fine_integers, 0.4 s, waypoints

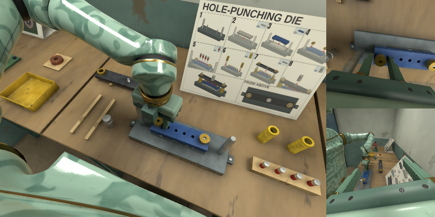R 453 -259 1231, 2 100 -9, 95 1 30, 110. L 336 121 935, 0 -1 -100, -10 -100 1, 38. Base. Camera 143 27 1330, 51 21 -84, 38 -92 0
45295,-25911,123069,-11215,-15061,-13868,11000,33617,12122,93529,31310,-1515,-11,3836,0,0,0

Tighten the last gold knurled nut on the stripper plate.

45296,-25910,123067,-11210,-15063,-13873,11000,33604,12092,93495,28981,11961,19,3836,-3,-1,-1
